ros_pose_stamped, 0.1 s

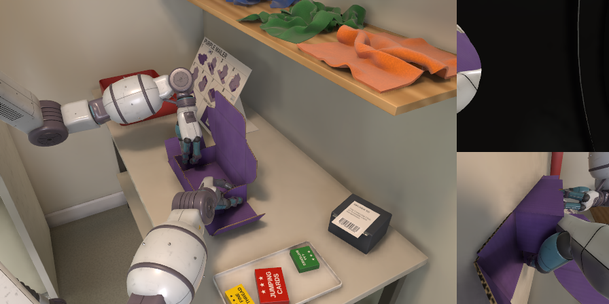R 649 24 30, 84 1 -54, 0 100 2, 0, tips 22 48 153, 35 65 154, 7 65 153. L 585 248 56, -10 1 -99, 0 100 1, 2, tips 20 -44 153, 31 -64 155, 6 -69 156. Base. Camera 264 -706 779, 36 73 -58, 89 -45 -1
right_pose: {position: {x: 0.6491, y: 0.0244, z: 0.0299}, orientation: {x: 0.004, y: 0.877, z: 0.010, w: 0.480}}
right_gripper: {position: 0.0000}
right_thumb: {thumb_x: 0.0220, thumb_y: 0.0476, thumb_z: 0.1531}
right_index: {index_x: 0.0348, index_y: 0.0648, index_z: 0.1542}
right_middle: {middle_x: 0.0066, middle_y: 0.0650, middle_z: 0.1532}
left_pose: {position: {x: 0.5845, y: 0.2483, z: 0.0556}, orientation: {x: -0.002, y: -0.999, z: -0.004, w: 0.051}}
left_gripper: {position: 0.0022}
left_thumb: {thumb_x: 0.0195, thumb_y: -0.0441, thumb_z: 0.1528}
left_index: {index_x: 0.0312, index_y: -0.0645, index_z: 0.1555}
left_middle: {middle_x: 0.0057, middle_y: -0.0690, middle_z: 0.1556}
base: {forward: 0.0000, left: 0.0000, turn_left: 0.000}

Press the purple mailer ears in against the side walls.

right_pose: {position: {x: 0.6467, y: 0.0223, z: 0.0159}, orientation: {x: -0.003, y: 0.873, z: 0.003, w: 0.488}}
right_thumb: {thumb_x: 0.0254, thumb_y: 0.0781, thumb_z: 0.1399}
right_index: {index_x: 0.0292, index_y: 0.0466, index_z: 0.1454}
right_middle: {middle_x: 0.0068, middle_y: 0.0578, middle_z: 0.1494}
left_pose: {position: {x: 0.5903, y: 0.2640, z: 0.1004}, orientation: {x: -0.017, y: -0.999, z: 0.012, w: -0.044}}
left_gripper: {position: 0.0190}
left_thumb: {thumb_x: 0.0210, thumb_y: -0.0355, thumb_z: 0.1528}
left_index: {index_x: 0.0318, index_y: -0.0801, index_z: 0.1535}
left_middle: {middle_x: 0.0058, middle_y: -0.0777, middle_z: 0.1550}
